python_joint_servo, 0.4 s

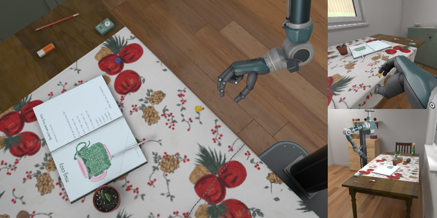R joints -66 65 -26 111 101 69 15, 160 -365 834, 66 24 -72, 52 -83 20, 32, tips 15 23 124, 24 70 125, 6 70 126, -10 40 66, -21 39 59. Torso joints 807. Camera 521 -145 1669, -19 -33 -92, -81 58 -4
arm.servo_j([-1.146, 1.137, -0.448, 1.936, 1.770, 1.205, 0.260])
arm.gripper.move(0.032)
arm.move_thumb(0.015, 0.023, 0.124)
arm.move_index(0.024, 0.070, 0.125)
arm.move_middle(0.006, 0.070, 0.126)
arm.move_ring(-0.010, 0.040, 0.066)
arm.move_little(-0.021, 0.039, 0.059)
torso.move(0.807)

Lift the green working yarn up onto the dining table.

arm.servo_j([-1.053, 1.243, -0.687, 1.779, 1.503, 1.248, 0.513])
arm.move_thumb(0.015, 0.024, 0.124)
arm.move_middle(0.006, 0.070, 0.125)
arm.move_ring(-0.010, 0.041, 0.065)
